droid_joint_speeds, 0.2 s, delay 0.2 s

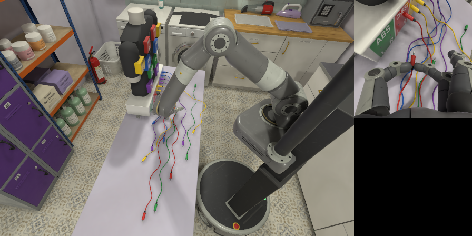R joints -43 51 6 106 118 -55 53, 559 284 58, 55 -36 -75, -33 -92 20, 4, tips 0 -15 159, 30 95 176, 0 12 161, -30 106 171. Torso joints 860. Base. Camera -99 689 887, 51 -39 -76, -58 -82 3

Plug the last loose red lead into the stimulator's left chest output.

[0.10, -0.10, -0.15, 0.35, -1.12, 0.24, -0.01, 1.00, 0.000, 0.000, 0.000, 0.000, 0.000, 0.000, 0.000, 0.000, 0.000, 0.000, -0.010, 0.003, 0.000, 0.000, 0.000, 0.00]
